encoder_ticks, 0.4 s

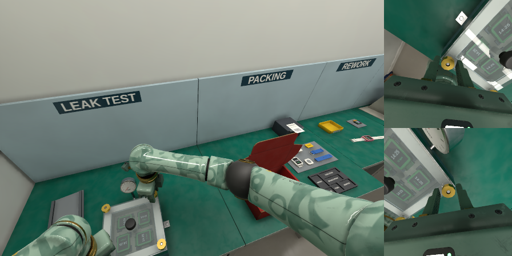R joints 56 1 -71 65 83 -107 -154, 469 8 94, 0 -1 -100, 91 -41 1, 36. L joints 34 44 -66 123 83 -113 -49, 302 179 94, 0 0 -100, 43 -90 0, 36. Torso joints 431. Base. Camera 119 -27 680, 74 -25 -63, -32 -95 0
2690,2065,1236,2785,2995,833,294,36,2439,2551,1293,3443,2987,762,1489,36,431,0,0,2048

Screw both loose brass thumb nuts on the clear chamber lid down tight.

2692,2065,1237,2788,2998,830,296,36,2416,2543,1322,3445,2990,740,2075,36,430,0,0,2048
